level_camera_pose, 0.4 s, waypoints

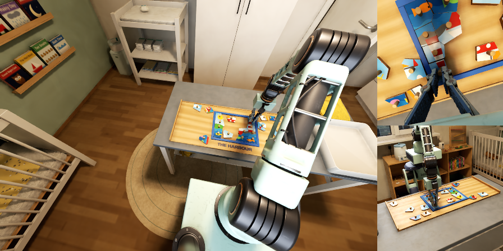R 404 689 510, -1 100 0, -96 -1 26, 11. Base. Camera 727, 0 83 56, 100 0 0
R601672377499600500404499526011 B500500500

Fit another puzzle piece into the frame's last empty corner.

R601672377499600500404499526023
